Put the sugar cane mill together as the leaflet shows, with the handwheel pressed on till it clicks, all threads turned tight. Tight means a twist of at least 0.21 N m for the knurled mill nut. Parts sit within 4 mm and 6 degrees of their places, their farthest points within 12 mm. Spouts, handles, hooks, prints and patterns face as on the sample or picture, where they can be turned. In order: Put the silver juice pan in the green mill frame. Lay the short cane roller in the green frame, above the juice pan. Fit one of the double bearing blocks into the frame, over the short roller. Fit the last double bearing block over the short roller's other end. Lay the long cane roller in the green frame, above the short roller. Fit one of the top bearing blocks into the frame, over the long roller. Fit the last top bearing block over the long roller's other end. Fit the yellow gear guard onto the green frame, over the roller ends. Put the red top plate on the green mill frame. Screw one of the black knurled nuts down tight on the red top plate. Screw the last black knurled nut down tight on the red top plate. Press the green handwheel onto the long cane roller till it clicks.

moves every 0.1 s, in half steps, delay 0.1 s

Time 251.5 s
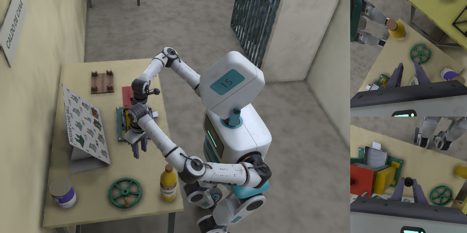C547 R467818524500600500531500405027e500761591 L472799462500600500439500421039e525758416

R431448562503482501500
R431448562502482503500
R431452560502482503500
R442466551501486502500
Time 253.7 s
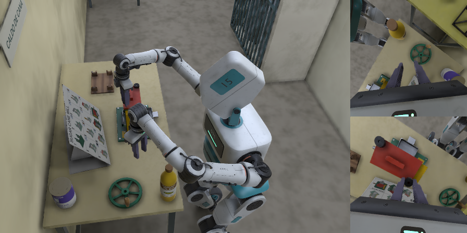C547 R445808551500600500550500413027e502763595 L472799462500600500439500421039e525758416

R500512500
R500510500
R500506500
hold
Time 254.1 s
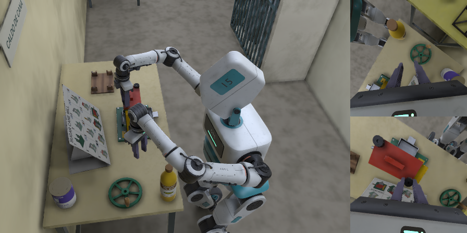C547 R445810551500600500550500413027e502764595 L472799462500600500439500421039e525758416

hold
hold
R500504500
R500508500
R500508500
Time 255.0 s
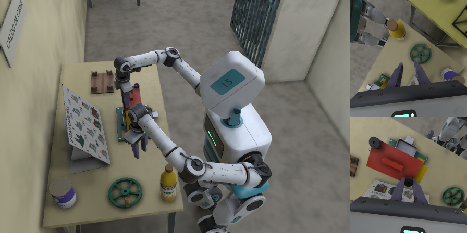C547 R446812551500600500538500407027e503765596 L472799462500600500439500421039e525758416

R499504498500608500500
R499504498500608500500
R499504498500606500500
R499504498500606500500
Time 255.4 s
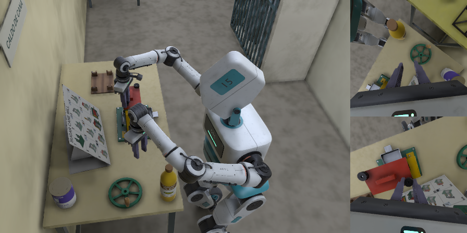C547 R446812551500600500461500408027e503763596 L472799462500600500439500421039e525758416

R499504498500608500500e506492501
R499504498500608500500
R499504498500606500500
R499504498500606500500
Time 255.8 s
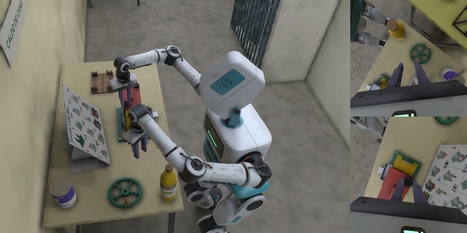C547 R446812552500600500407500464027e504762596 L472799462500600500439500421039e525758416

R499504498500608500500e502492499
R499504498500608500500
R499504498500608500500
R499504498500608500500e501492497
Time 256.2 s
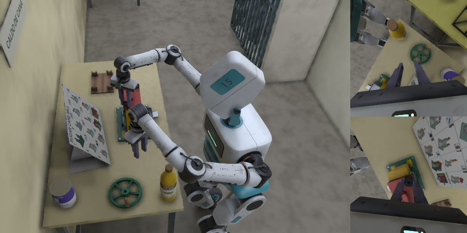C547 R446812552500600500410500543027e504761596 L472799462500600500439500421039e525758416

R498504497500608500500
R499504498500606500500
R497504499500606500500e503490498
R497504499500608500500
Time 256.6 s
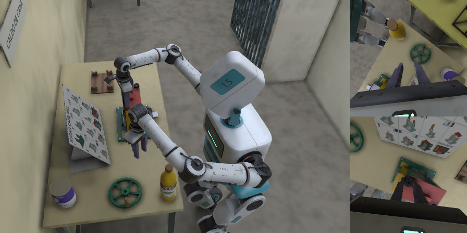C547 R446812551500600500468500595027e505760596 L472799462500600500439500421039e525758416

R497504499500608500500
R497504499500608500500
R497504499500608500500
R497504499500608500500e502488496
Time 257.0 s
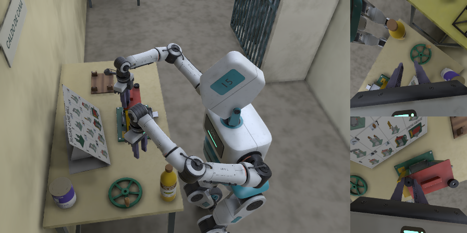C547 R446812551500600500546500589027e505758595 L472799462500600500439500421039e525758416

R497504499500608500500
R497504499500606500500
R497504499500606500500
R497504499500608500500e505488497
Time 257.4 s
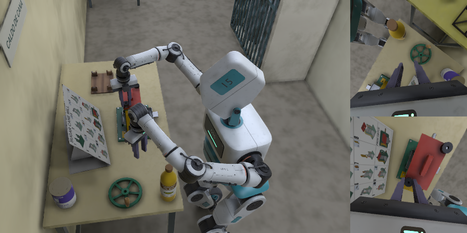C547 R446812551500600500596500528027e506756595 L472799462500600500439500421039e525758416

R497504499500604500500
R497504499500582500500
R499504498500560500500
R499504498500550500500
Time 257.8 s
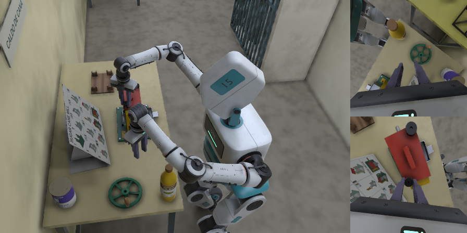C547 R446812551500600500591500458027e506754594 L472799462500600500439500421039e525758416

R499506498500546500500e506482494
R499504498500538500500e511466488
R499504498500520500500
hold
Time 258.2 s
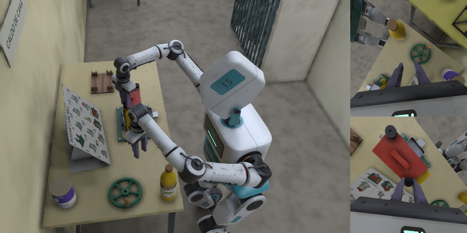C547 R446812551500600500571500430027e508750593 L472799462500600500439500421039e525758416

hold
R499504498500500500511
hold
hold
hold
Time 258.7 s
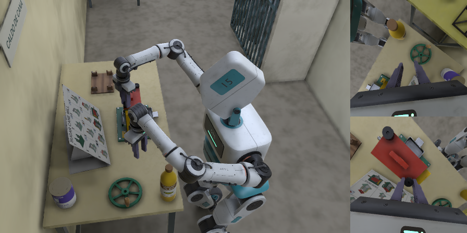C547 R446812551500600500570500428031e508750593 L472799462500600500439500421039e525758416

R500502500500480500500
R500500500500440500500e489532512
R500500500500408500500
R499502503500398500500
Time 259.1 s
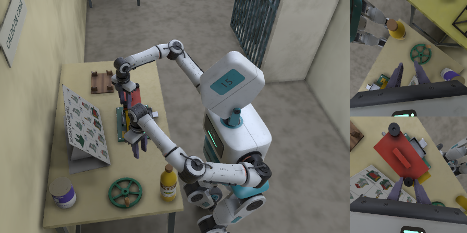C547 R445813551500600500583500444038e507753594 L472799462500600500439500421039e525758416

R500500500500396500500
R500500500500396500500
R500500500500396500500
R500500500500396500500e498506501
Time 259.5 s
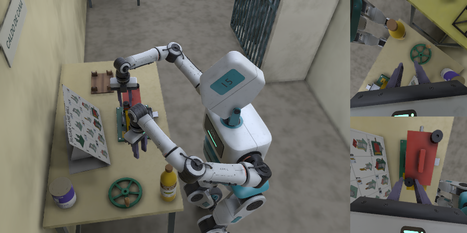C547 R445813551500600500598500519038e505757595 L472799462500600500439500421039e525758416

R500500500500398500500
R500500500500398500500
R500500500500396500500
R500500500500396500500e498504501
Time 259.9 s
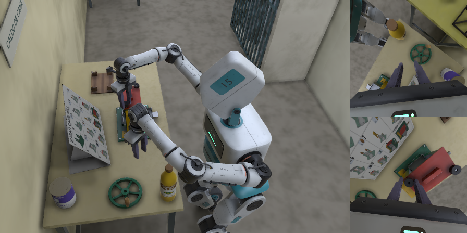C547 R445813551500600500557500582038e505759595 L472799462500600500439500421039e525758416

R500500500500396500500
R500500500500396500500
R500502500500396500500e500500500
R500500500500396500500
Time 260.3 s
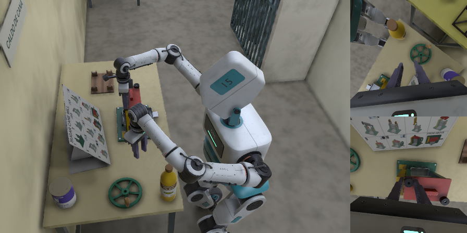C547 R445813551500600500481500598038e504760595 L472799462500600500439500421039e525758416

R500498500500396500500
R500500500500398500500e497504499
R500502500499398498500
R500500500500396500500
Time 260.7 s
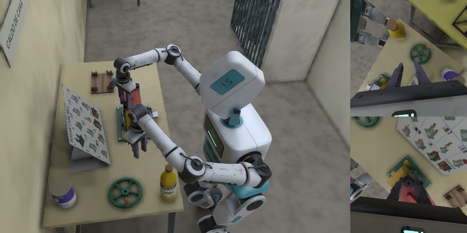C547 R445813551500600500417500556038e504761596 L472799462500600500439500421039e525758416

R500500500500396500500e497504499
R500500500500396500500
R500500500500396500500
R500500500500396500500
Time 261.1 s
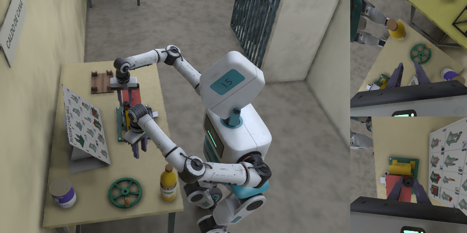C547 R445813551500600500402500481038e504762596 L472799462500600500439500421039e525758416

R500500500500396500500e500500500
R500500500500396500500
R500500500500396500500
R500500500500398500500
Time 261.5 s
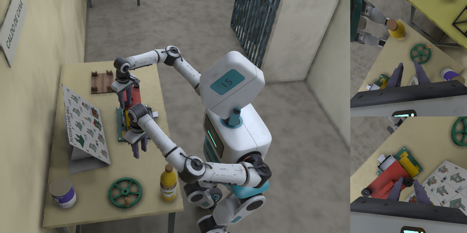C547 R445813551500600500444500417038e503763596 L472799462500600500439500421039e525758416

R500500500500416500500
R500500500500456500500
hold
hold
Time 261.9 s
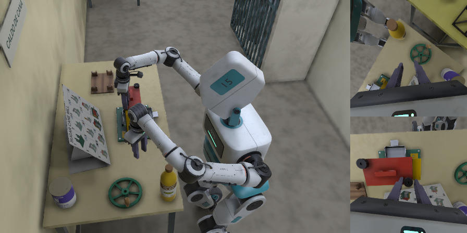C547 R445813551500600500499500400038e503764596 L472799462500600500439500421039e525758416

R500500500500502500496
hold
hold
hold
R500500500500500500496
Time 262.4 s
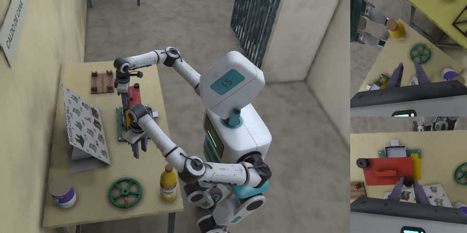C547 R445813551500600500498500400034e503765596 L472799462500600500439500421039e525758416

hold
R500500500500500500496
hold
R499500498500500500496
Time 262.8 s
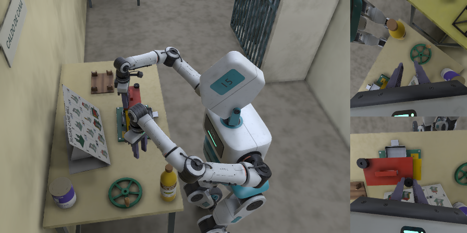C547 R445813551500600500498500400027e503765596 L472799462500600500439500421039e525758416

hold
R499500498500504500496
R499500498500538500500e504490500
R499500498500580500500
R499500498500600500500
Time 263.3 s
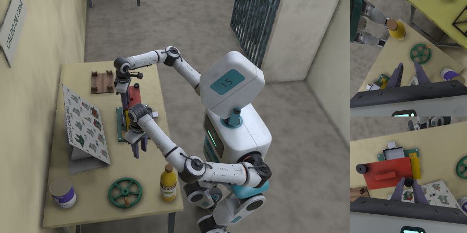C547 R445813552500600500478500402027e503764596 L472799462500600500439500421039e525758416

R499500498500604500500
R499500498500604500500
R499500498500604500500e504490500
R499500498500604500500
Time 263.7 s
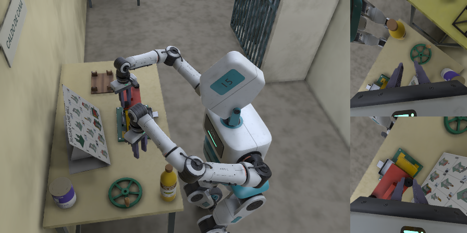C547 R445813552500600500416500446027e504763596 L472799462500600500439500421039e525758416

R499500498500604500500
R498500497500604500500
R498500497500604500500e500490496
R498500497500604500500
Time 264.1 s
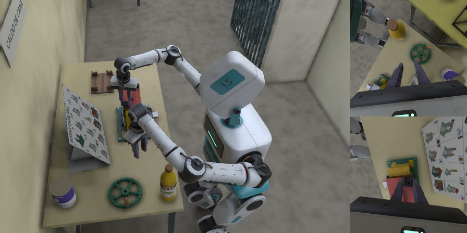C547 R446813552500600500402500521027e504762596 L472799462500600500439500421039e525758416

R498500497500604500500
R498500497500606500500e502490496
R498500497500606500500
R496500498500604500500
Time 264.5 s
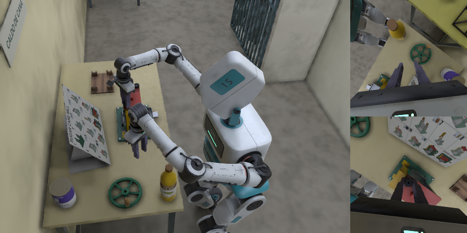C547 R446813552500600500446500584027e505760596 L472799462500600500439500421039e525758416

R496500498500604500500
R496500498500604500500e502488496
R496500498500604500500
R496500498500604500500
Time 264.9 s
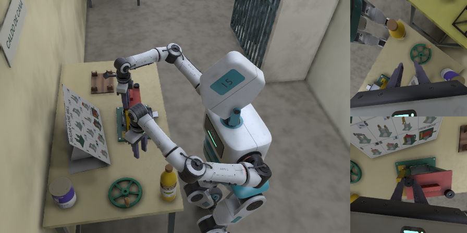C547 R446813551500600500521500598027e505758595 L472799462500600500439500421039e525758416

R497500499500604500500
R497500499500606500500e503490498
R497500499500606500500
R497500499500604500500
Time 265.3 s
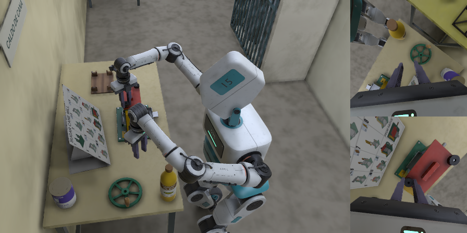C547 R446813551500600500584500554027e506757595 L472799462500600500439500421039e525758416

R497500499500604500500
R497500499500604500500
R497500499500602500500
R497500499500580500500
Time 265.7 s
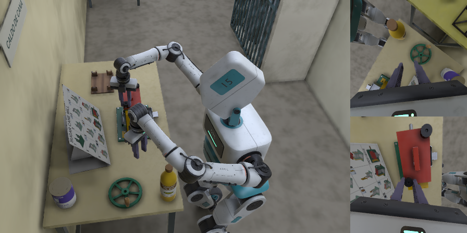C547 R446813551500600500598500479027e506756595 L472799462500600500439500421039e525758416

R498500501500554500500
R498500501500542500500
R499500498500540500500
R499500498500538500500e510470489
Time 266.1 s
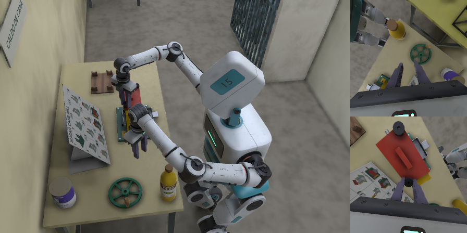C547 R445813551500600500581500441027e506755594 L472799462500600500439500421039e525758416

R499500498500528500500e515458486
hold
hold
R500500500500500500511
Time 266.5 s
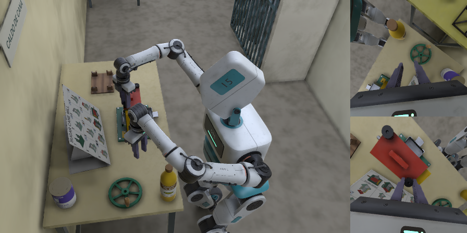C547 R445813551500600500570500428027e508750593 L472799462500600500439500421039e525758416

hold
hold
hold
hold
R500500500
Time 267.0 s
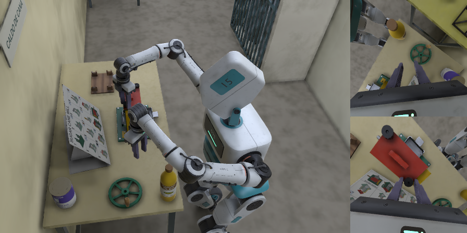C547 R445813551500600500570500428038e508750593 L472799462500600500439500421039e525758416

hold
R500500500500472500500e494516506
R500500500500430500500e489536512
R498502501500406500500
R500500500500398500500
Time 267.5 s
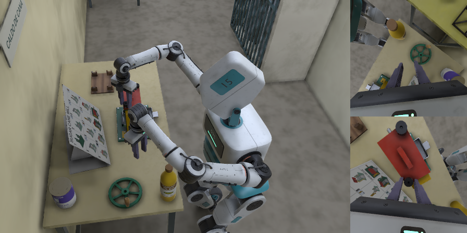C547 R445813551500600500590500456038e507753594 L472799462500600500439500421039e525758416

R500498500500396500500
R500500500500396500500
R500502500500396500500
R500500500500396500500e499504503
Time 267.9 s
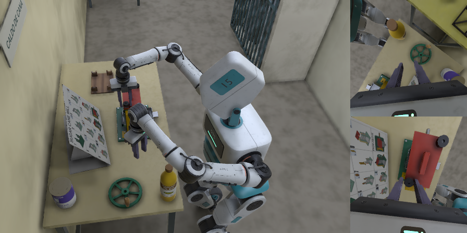C547 R445813551500600500595500532038e505757595 L472799462500600500439500421039e525758416

R500500500500396500500
R500500500498396501500
R500502500500398500500
R500500500500398500500
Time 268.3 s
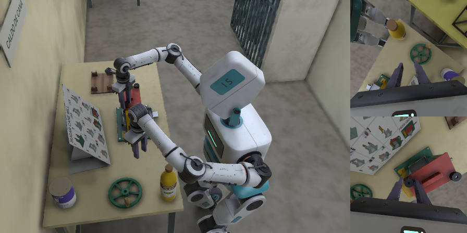C547 R445813551500600500544500590038e505759595 L472799462500600500439500421039e525758416

R500498500500396500500e500502500
R500500500500396500500
R499500498500396500500
R500502500500396500500e500498500
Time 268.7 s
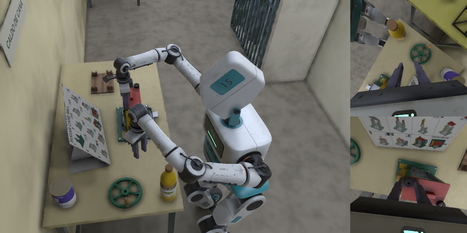C547 R445813551500600500468500595038e504760595 L472799462500600500439500421039e525758416

R501500502500396500500
R500498500500396500500
R500500500500398500500
R500500500499398498500e501504502
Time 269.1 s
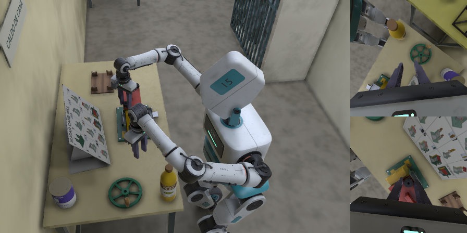C547 R445813551500600500410500544038e504761596 L472799462500600500439500421039e525758416

R500500500499396498500
R500500500500396500500
R500502500500396500500
R500500500500396500500e501502502
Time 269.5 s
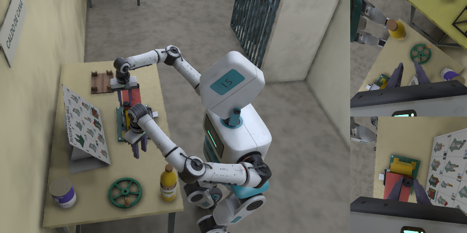C547 R445813551500600500405500468038e504762596 L472799462500600500439500421039e525758416

R500498500500396500500
R500500500500396500500
R500502500500396500500
R500500500500398500500e500502500
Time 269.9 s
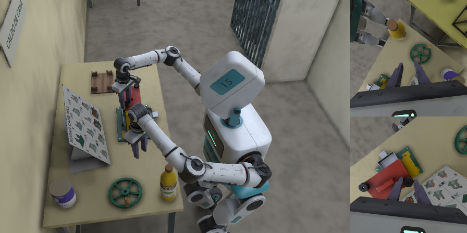C547 R445813551500600500456500410038e503763596 L472799462500600500439500421039e525758416

R500498500500424500500
R500498500500466500500
R500502500500492500500
hold
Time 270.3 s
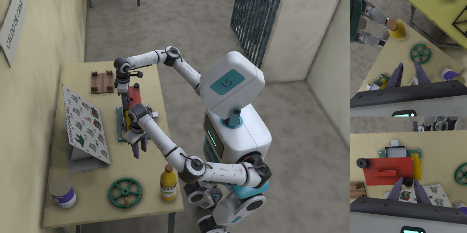C547 R445813551500600500499500400038e503764596 L472799462500600500439500421039e525758416

R500500500500500500496
hold
hold
R500500500500500500496
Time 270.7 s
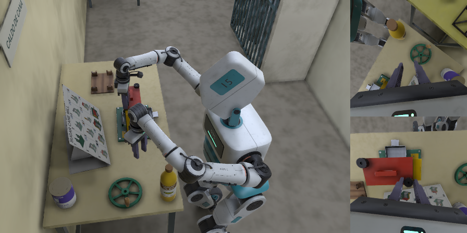C547 R445813551500600500499500400034e503764596 L472799462500600500439500421039e525758416

hold
R500500500500500500496
hold
R499500498500500500496
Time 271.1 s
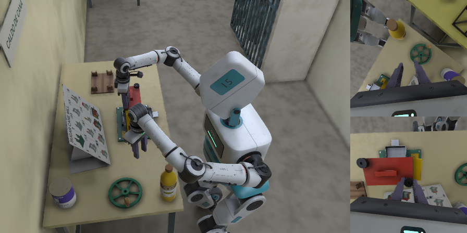C547 R445813551500600500499500400027e503764596 L472799462500600500439500421039e525758416

hold
R499500498500500500496
hold
R499500498500528500500
R499500498500570500500
R499500498500596500500
R499500498500604500500e502490499
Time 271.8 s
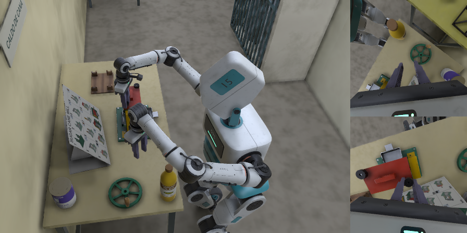C547 R445813552500600500466500406027e503764596 L472799462500600500439500421039e525758416

R499500498500606500500
R499500498500606500500
R499500498500604500500
R499500498500604500500e503490498
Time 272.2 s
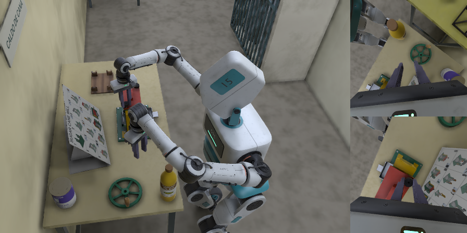C547 R446813552500600500409500458027e504763596 L472799462500600500439500421039e525758416

R498500497500606500500
R498500497500606500500
R498500497500606500500
R498500497500606500500e503490498
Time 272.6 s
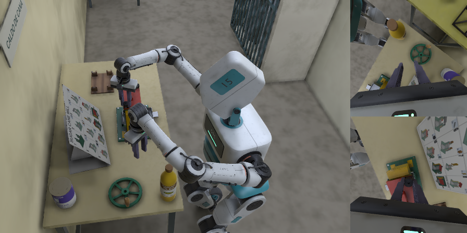C547 R446813552500600500406500534027e504761596 L472799462500600500439500421039e525758416

R498500497500604500500
R498500497500604500500
R496500498500606500500
R496500498500606500500e502488496
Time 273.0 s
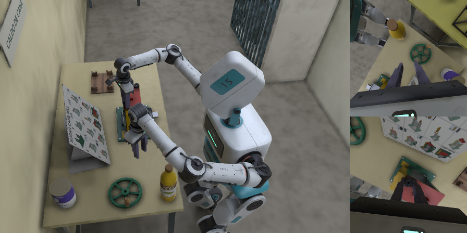C547 R446813552500600500457500590027e505760596 L472799462500600500439500421039e525758416

R496500498500606500500
R496500498500606500500
R496500498500604500500
R497500499500604500500e505486497
